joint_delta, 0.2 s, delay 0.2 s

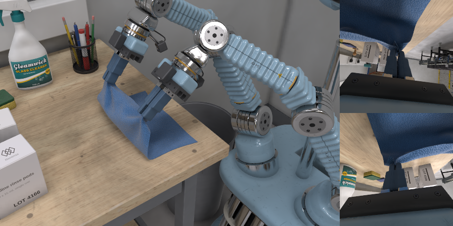R joints -11 15 9 47 -31 85 8, 567 -273 1010, 61 -2 -79, 3 100 0, 3. L joints -56 41 -8 36 -42 79 38, 569 -97 1009, 77 -2 -63, 3 100 0, 7. Torso joints 239. Camera 912 467 1529, -46 -64 -62, -81 58 1

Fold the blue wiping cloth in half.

R499354497746511441574503 L489440526595557582517498
